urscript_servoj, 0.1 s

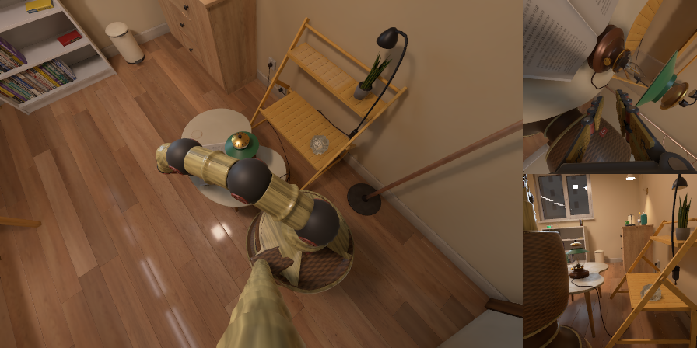R joints -41 65 29 53 -33 94 -146, 494 208 243, -20 -90 -39, 52 -44 73, 26. Torso joints 13. Base. Camera 30 176 1177, 34 -15 -93, -38 -92 1
servoj([-0.7219, 1.1387, 0.4994, 0.9181, -0.5761, 1.6454, -2.5453])
rq_move(205)
set_torso([0.013])
set_base([0.000, 0.000, 0.0000])

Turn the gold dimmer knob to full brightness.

servoj([-0.7748, 1.2480, 0.4942, 0.8916, -0.7930, 1.5971, -2.7145])
set_base([0.000, 0.000, 0.0002])
